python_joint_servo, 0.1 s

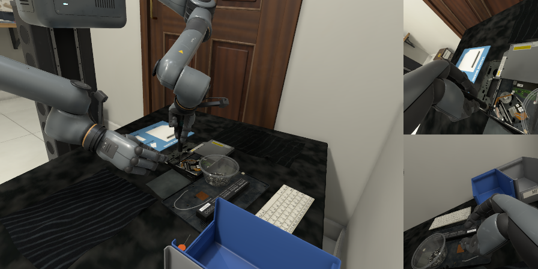R joints 28 62 -70 110 143 27 -8, 514 -105 642, 30 81 -50, 94 -35 1, 8, tips 17 29 123, 25 64 125, 6 44 75, -13 40 67. L joints 68 21 -89 74 98 -100 -151, 454 56 621, -7 -3 -100, 80 -60 -4, 8, tips 17 -34 123, 24 -57 124, 6 -59 124, -14 -43 56. Torso joints 526. Base. Camera 883 -468 960, -50 74 -44, 81 59 7
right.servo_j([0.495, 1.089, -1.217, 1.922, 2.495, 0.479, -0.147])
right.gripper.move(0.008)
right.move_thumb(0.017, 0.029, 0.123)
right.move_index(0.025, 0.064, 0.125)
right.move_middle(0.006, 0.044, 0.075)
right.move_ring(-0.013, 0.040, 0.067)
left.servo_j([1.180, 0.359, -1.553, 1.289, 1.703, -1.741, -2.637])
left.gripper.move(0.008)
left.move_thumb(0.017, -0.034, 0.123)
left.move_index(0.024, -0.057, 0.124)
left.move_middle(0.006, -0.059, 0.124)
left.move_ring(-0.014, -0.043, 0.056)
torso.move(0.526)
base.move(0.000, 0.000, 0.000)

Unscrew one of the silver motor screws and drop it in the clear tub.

right.servo_j([0.497, 1.086, -1.218, 1.920, 2.497, 0.480, -0.148])
right.move_index(0.025, 0.063, 0.125)
right.move_middle(0.006, 0.044, 0.074)
left.servo_j([1.189, 0.345, -1.588, 1.315, 1.644, -1.748, -2.720])
left.gripper.move(0.000)
left.move_thumb(0.022, -0.069, 0.106)
left.move_index(0.022, -0.038, 0.114)
left.move_middle(0.006, -0.040, 0.114)
left.move_ring(-0.013, -0.042, 0.057)
